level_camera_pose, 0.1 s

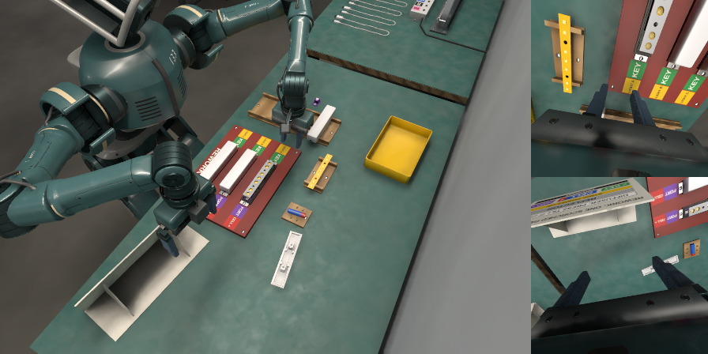R -156 687 394, 0 100 0, 56 0 83, 110. L 69 844 785, 0 100 1, -87 0 49, 40. Base. Camera 1682, -1 79 61, 100 1 0
R461672349500600500556500583110 L517711446500600501413500549040 B500500500

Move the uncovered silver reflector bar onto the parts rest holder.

L509711436500600500413500549040
